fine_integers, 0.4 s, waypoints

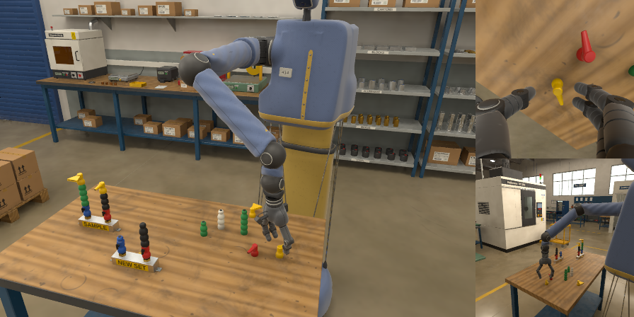R 696 149 77, -14 9 -99, -57 -82 0, 70, tips 0 -47 177, 15 45 178, -15 45 178. Camera 1694 484 867, -82 -42 -40, -46 89 1
69575,14887,7672,-29441,9236,2436,6994,0,-4715,17671,1517,4519,17828,-1517,4538,17813

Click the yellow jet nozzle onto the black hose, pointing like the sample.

69149,14975,6082,-29427,9267,2366,4859,0,-3515,17671,1517,3318,17828,-1517,3338,17813
